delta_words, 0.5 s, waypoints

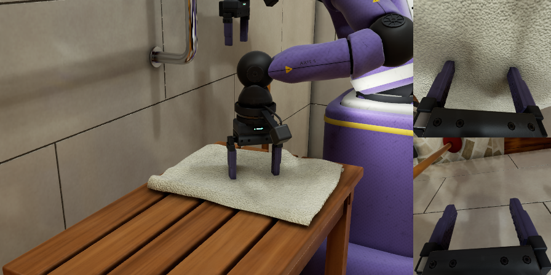R 71 164 1225, 0 100 0, -52 0 -85, 68. L 79 339 807, 0 100 -1, -98 0 -20, 68. Camera 808, -1 32 95, 100 2 0

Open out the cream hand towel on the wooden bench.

R right 0 tipaway 0 L right 33 down 1 away 39 cw 3 open 1
